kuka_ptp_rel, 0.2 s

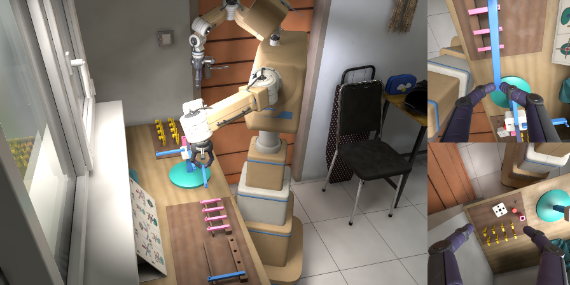R joints 118 27 -119 100 -70 21 63, 406 -240 349, 0 0 -100, -12 99 0, 90, tips 0 -53 146, 0 53 147. L joints 80 53 -102 131 -71 -18 4, 265 268 205, 3 -12 -99, 94 33 -1, 5, tips 0 9 145, 0 -12 146. Torso joints 600. Base. Camera -56 1467 1177, 18 -80 -57, -98 -22 -1

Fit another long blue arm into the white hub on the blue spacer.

R: PTP_REL {A1 -0.08, A2 0.03, A3 -0.01, A4 0.11, A5 0.06, A6 -0.13, A7 0.09}
R: GRIP(90.6)
L: PTP_REL {A1 6.45, A2 -12.12, A3 -5.33, A4 -1.78, A5 1.11, A6 0.44, A7 29.73}
L: GRIP(0.0)
